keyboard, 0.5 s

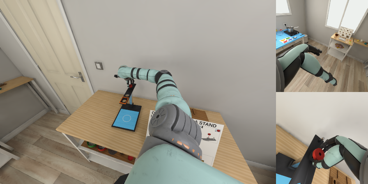R -67 450 688, 1 100 0, 43 0 90, 36, tips 14 14 104, 19 64 106, 3 63 105. L -532 124 -130, -36 65 67, 82 -13 56, 81, tips 13 10 103, 18 -89 104, 3 -89 105. Base. Head -60 37. Camera 726, 0 60 80, 100 0 0

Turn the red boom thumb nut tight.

R> s1 q59 z4 thumb -1 1 0 index -1 1 0 middle 1 1 0 L> w1
